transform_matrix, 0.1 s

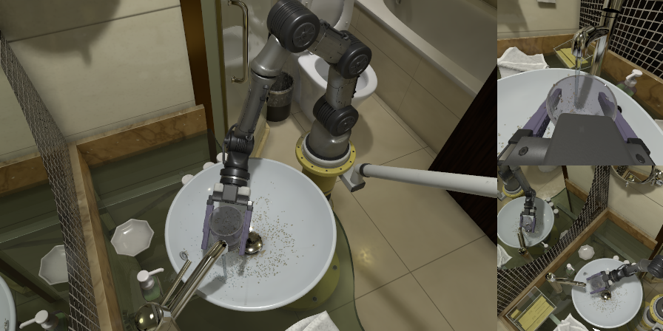R 396 194 938, 49 74 -45, 83 -55 0, 73. Camera 487 531 1670, -25 -56 -79, -91 41 0
matrix: 0.250 0.833 0.494 0.396 0.373 -0.553 0.745 0.194 0.893 -0.001 -0.449 0.938; gripper: 0.073

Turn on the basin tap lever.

matrix: 0.266 0.811 0.521 0.393 0.370 -0.585 0.722 0.214 0.890 0.001 -0.456 0.930; gripper: 0.067
